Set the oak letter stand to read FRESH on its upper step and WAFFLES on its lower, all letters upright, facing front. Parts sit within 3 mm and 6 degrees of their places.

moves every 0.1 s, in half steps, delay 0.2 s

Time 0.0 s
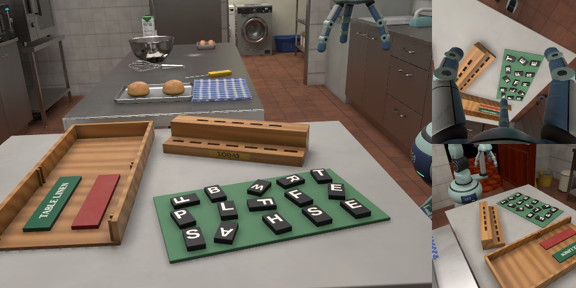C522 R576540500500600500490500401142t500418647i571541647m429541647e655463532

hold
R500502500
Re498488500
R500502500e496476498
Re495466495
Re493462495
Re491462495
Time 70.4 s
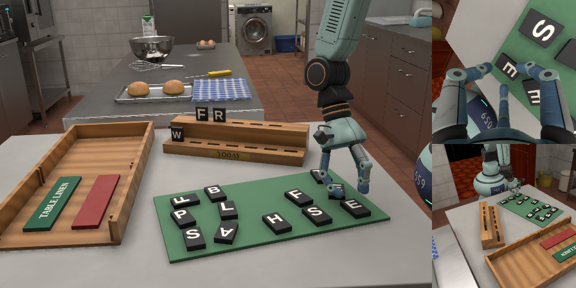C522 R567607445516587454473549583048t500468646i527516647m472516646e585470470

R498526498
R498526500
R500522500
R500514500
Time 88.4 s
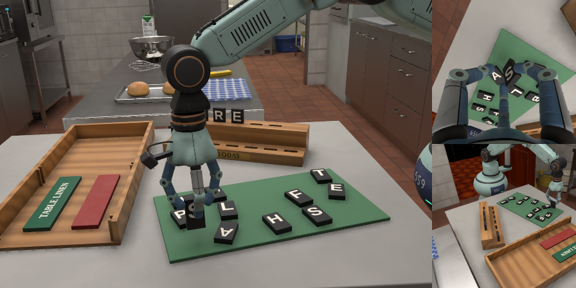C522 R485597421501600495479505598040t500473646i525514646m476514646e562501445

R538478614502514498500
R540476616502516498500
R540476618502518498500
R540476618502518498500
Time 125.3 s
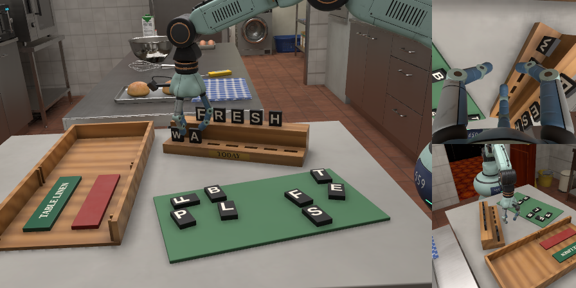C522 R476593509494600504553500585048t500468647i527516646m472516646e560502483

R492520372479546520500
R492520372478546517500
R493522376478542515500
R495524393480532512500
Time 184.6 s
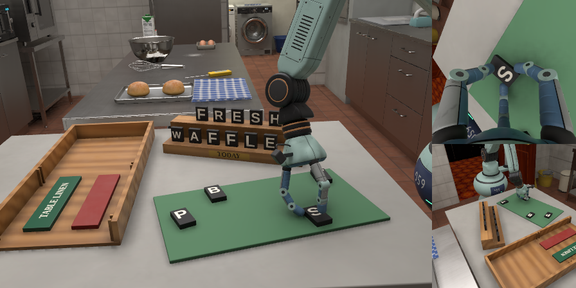C522 R545613439516588454470548582041t500473646i525514646m475514646e573481466

R502482496i496500499
R503470492504500500500m504499499
R506464485512500503500
R509464479521500507500i496499499
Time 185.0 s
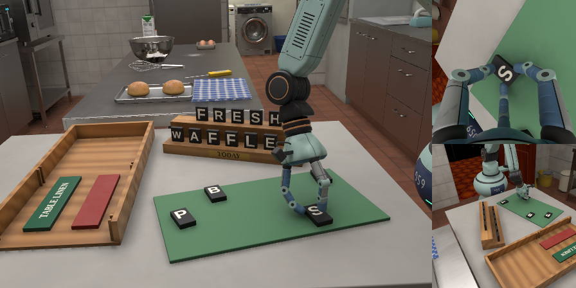C522 R545611438516588454470548582039t500474647i525513647m475514647e574479466

R511468475535500510500m505499498
R509472477544500516500
R507470479544500516500
R504468484538500515500i495499499m505499498
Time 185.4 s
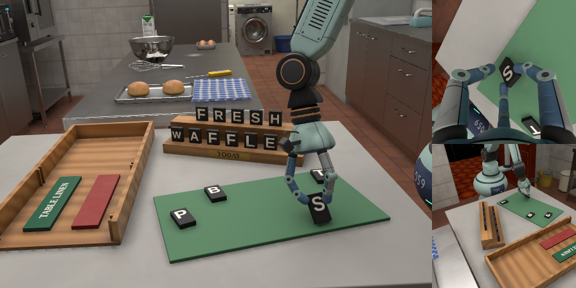C522 R547604434510596473468529590039t500474647i524514647m476514647e587469457

R499478494523500509500
hold
R500500500
Ri494499498
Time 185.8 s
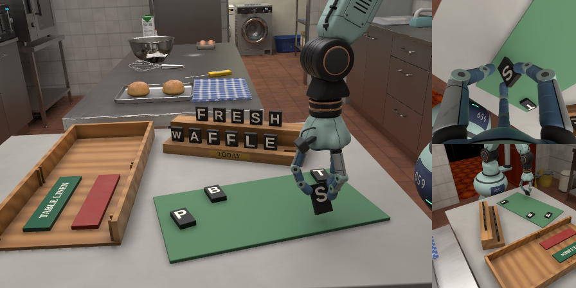C522 R547598432501600495466505594039t500474647i525513647m476513646e593465452

R501500504i495499499m503500500
R500494528502506500500t500504499i493497498m505498499
R499486556504512499500t500505498i492496497m506497498
R499484589508518499500
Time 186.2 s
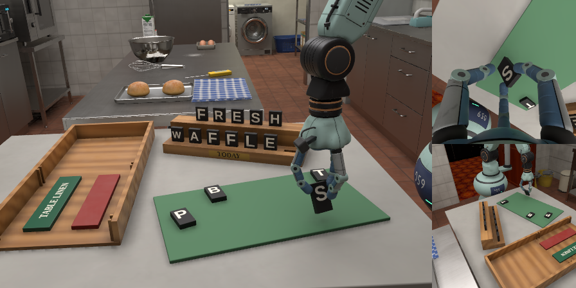C522 R547598433502600496467505594039t500474647i524513647m476513647e594465453

R498484613512524498500
R496486627516530498500
R495486634520536499500i494499498
R497486633522538501500
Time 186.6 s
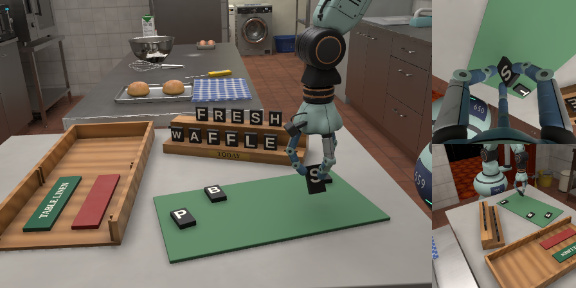C522 R547595454503600502482499598034t500478645i523511646m475512647e596462461

R497486637522538501500
R497486637522536503500
R495488634522534503500
R497492621518530502500
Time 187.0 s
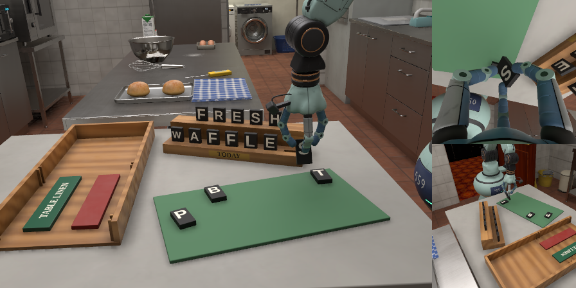C522 R546592483505599514509485598034t500479645i523511646m475512646e597462470

R497500602514522504500
R499510572512514503500
R500516548508510501500
R499516524
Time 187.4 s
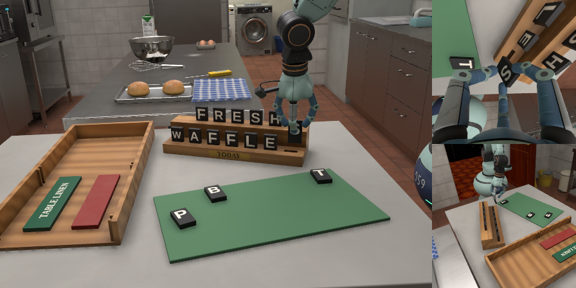C522 R546591508506597524529476593034t500479645i523511646m475512646e594464477

R497512508
hold
R500502498
hold
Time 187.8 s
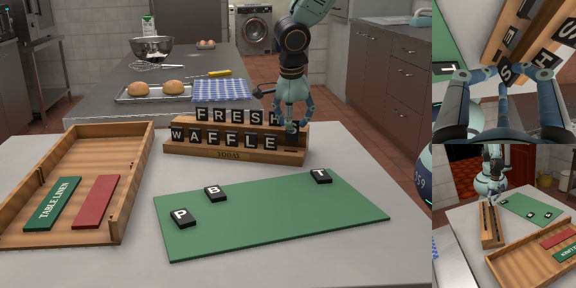C522 R545594512507596525532474591034t500479645i523511646m475511646e592466479

hold
hold
R497512490503504504500
R496522483505508509500
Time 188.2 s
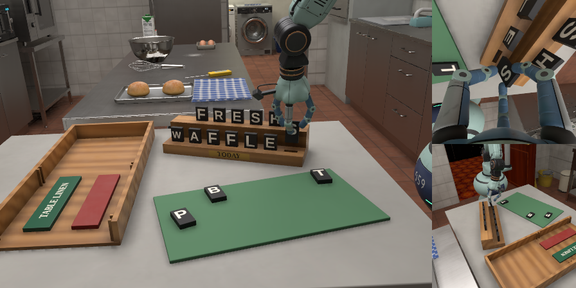C522 R546594512507596526532474591034t500479645i523511646m475511646e592466478

R499520490499506512500
R502514500491502511500
R503510506491500507500
R501506504
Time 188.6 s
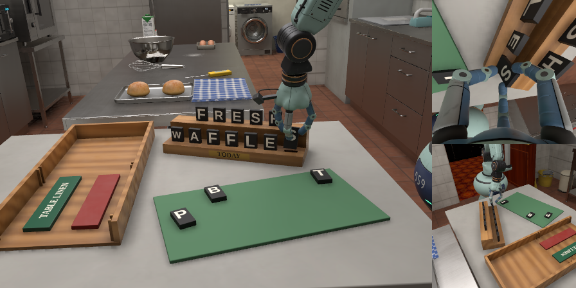C522 R545598510501597525537477590034t500479645i523511646m475511646e591466479

R502504502
R503504504
R506506503504500497500
R504506497509500493500
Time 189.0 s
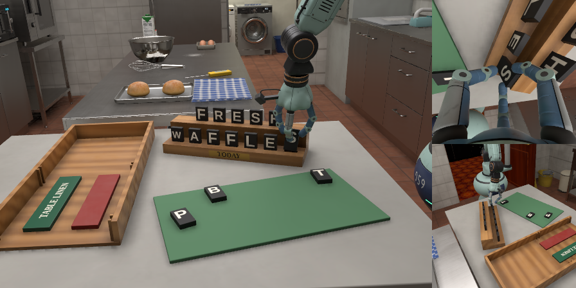C522 R545599511500597523537479590034t500479645i523511646m475511646e591466479

R495508489516500488500
R490510487520502484500
R490512487514502486500
R491510489505500491500
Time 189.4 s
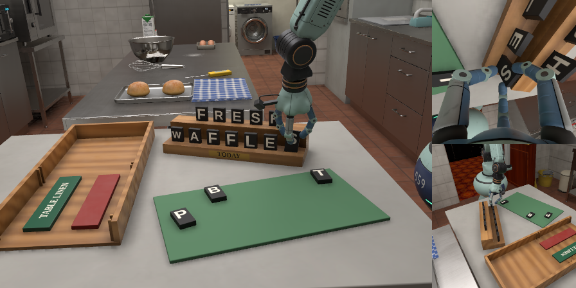C522 R546601510506595531535469588034t500479645i524511646m476511646e588468478

R495510493499500496500
R496508498496500500500
R498506500
hold
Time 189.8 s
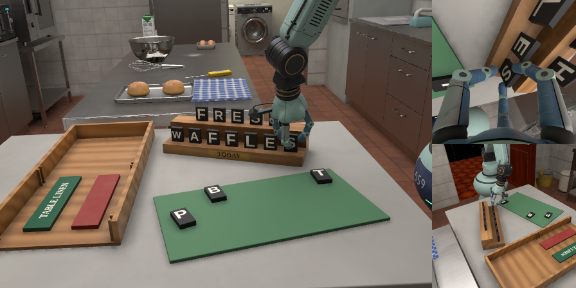C522 R544603508512593534534464587034t500479645i523511646m475511646e583472476

hold
hold
R500498498t500499501
R500496498t500495501i498502499m502501499
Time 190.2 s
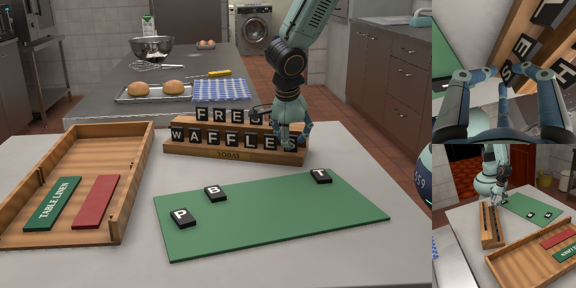C522 R544603508511594533534465587034t500479645i523511646m475511646e583472476

R502494498t500491502i502504501m498504500
R502492500t500491501i504505500m497504500
R502494500i504504500m498504500
Rm499502500
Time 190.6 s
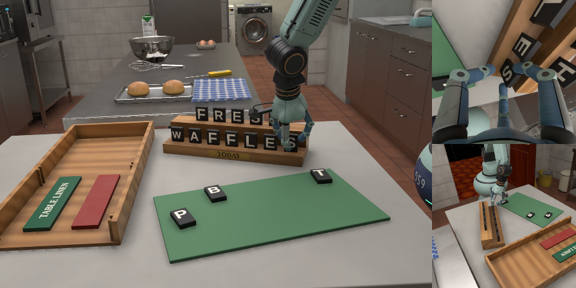C522 R544602508511594533534465587043t500471646i525514647m474514647e584471476

Ri501501500
hold
hold
hold
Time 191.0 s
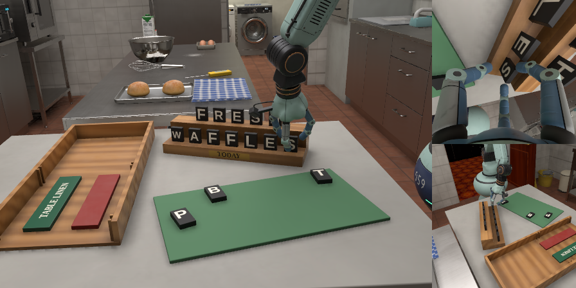C522 R544602508511594533534465587048t500468646i528516646m473516647e584471476

hold
hold
R500496500
R500488500
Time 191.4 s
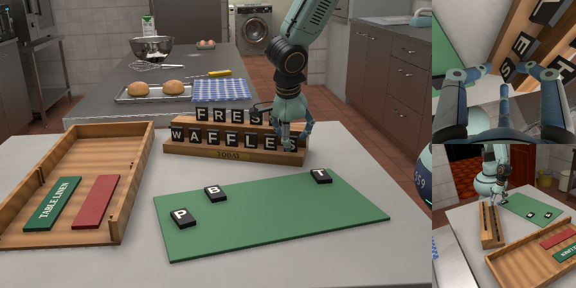C522 R544602508511594533534465587048t500468646i528516646m473516647e584471476

R500480500
R500468500
R502448498
R504424499
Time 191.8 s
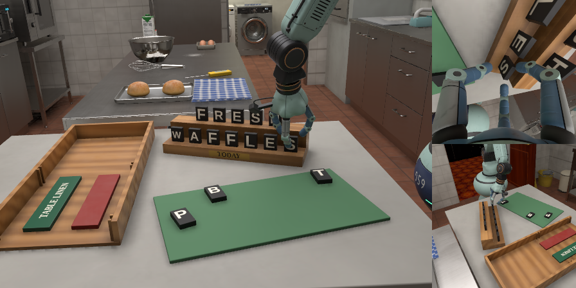C522 R544598508511594533534465587048t500468646i528516646m473516647e587469475

R504398499
R504380499
R504386499
R504404499
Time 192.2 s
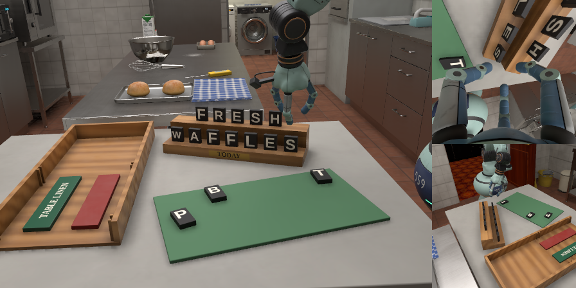C522 R545580508511594533534465587048t500468646i528516646m473516647e596462473

R502428500
R500450500
R500474500
R500492500
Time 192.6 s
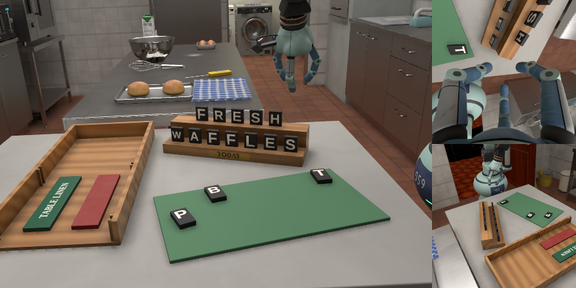C522 R546560507511594533534465587048t500468646i528516646m473516647e611455470

hold
hold
hold
hold
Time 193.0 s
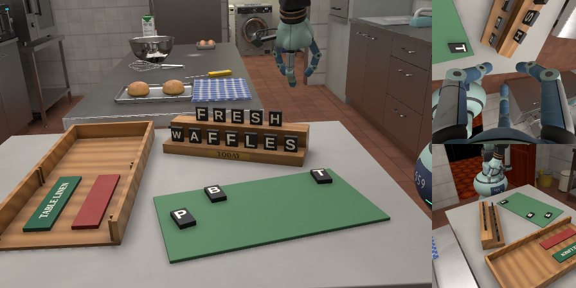C522 R546559507511594533534465587048t500468646i528516646m473516647e611455470

hold
hold
hold
hold
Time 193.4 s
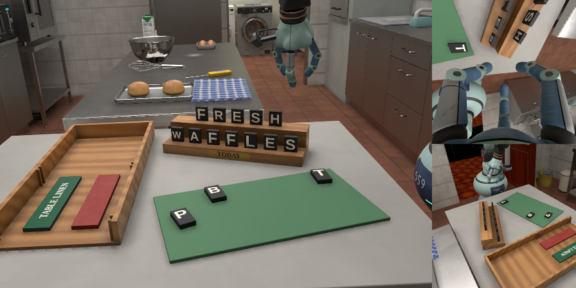C522 R546559507511594533534465587048t500468646i528516646m473516647e611455470

hold
hold
hold
hold
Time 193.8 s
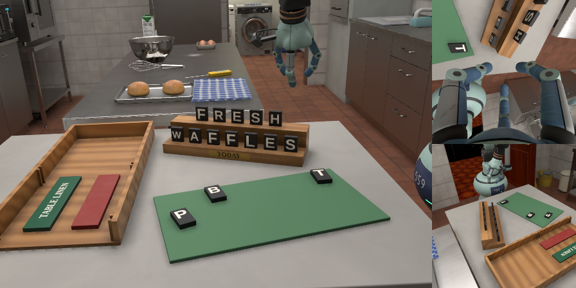C522 R546559507511594533534465587048t500468646i528516646m473516647e611455470

done
